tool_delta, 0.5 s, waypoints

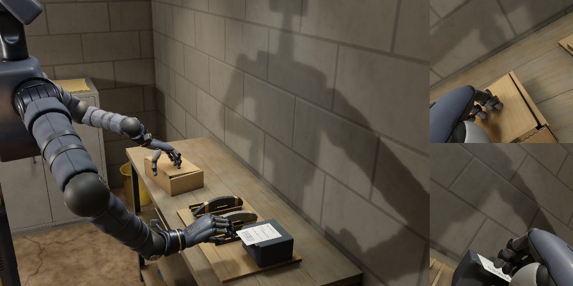R 27 714 1070, 75 57 33, 56 -82 15, 24, tips 15 27 125, 21 66 125, 4 66 126, -12 67 122, -28 69 109. L -190 717 1523, 11 99 -5, -84 7 -53, 87, tips 15 1 124, 21 -97 125, 4 -105 125, -13 -97 121, -27 -94 107. Base. Camera 809, 0 37 93, 100 0 0

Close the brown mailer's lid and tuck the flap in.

R481500504500497492499t500500500i500500501m500500500r500500500l500500500 L498505512499500500483t500500500i500501500m500514501r500500500l500498500 B500500501
